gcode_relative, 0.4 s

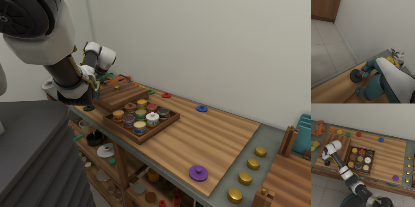R 565 -45 93, -1 0 -100, 25 97 0, 33, tips 16 22 125, 24 71 125, 6 71 125, -10 40 66, -22 39 60. Base. Camera -259 -351 456, 89 -1 -45, -3 -100 -3

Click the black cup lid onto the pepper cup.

G91 G1 X11.8 Y31.5 Z-27.7 A-0.2 B-0.2 C5.8 S33.6
